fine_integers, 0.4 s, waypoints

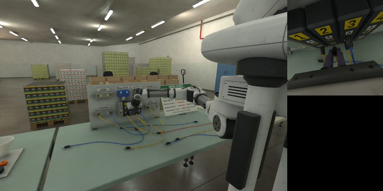R 934 117 102, 57 1 -82, 1 -100 -1, 13. Base. Camera -26 490 475, 87 -44 -21, -44 -90 1
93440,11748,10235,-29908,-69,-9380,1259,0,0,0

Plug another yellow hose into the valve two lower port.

95219,11793,10132,-29833,52,-9704,26,4,2,1
